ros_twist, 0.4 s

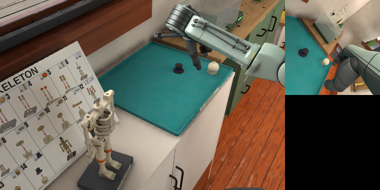R 422 -173 138, -26 -16 -95, 6 -99 15, 36, tips 19 18 149, 20 94 150, 8 52 89, -13 48 80. Camera 165 718 694, 38 -68 -63, -87 -49 0

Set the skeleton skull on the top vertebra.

twist: {linear: {x: -0.004, y: -0.064, z: -0.015}, angular: {x: -0.02, y: -0.40, z: -0.59}}
gripper: {position: 0.036}
thumb: {thumb_x: 0.000, thumb_y: 0.000, thumb_z: 0.000}
index: {index_x: 0.000, index_y: 0.000, index_z: 0.000}
middle: {middle_x: 0.000, middle_y: 0.000, middle_z: 0.000}
ring: {ring_x: 0.000, ring_y: 0.000, ring_z: 0.000}
